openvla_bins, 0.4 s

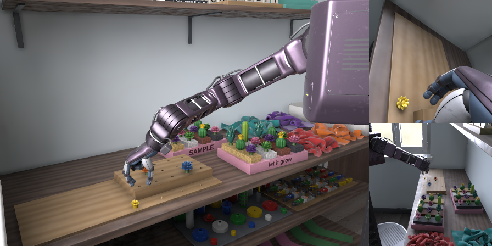R -122 161 838, 4 93 36, -100 1 9, 32, tips 13 17 105, 20 61 106, 5 61 106, -8 33 56, -18 33 50. Base. Camera 1227, -2 -97 -26

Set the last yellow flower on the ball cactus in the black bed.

118 146 123 130 129 129 99 128 128 128 128 128 128 128 128 128 128 128 128 128 128 128 128 128 128
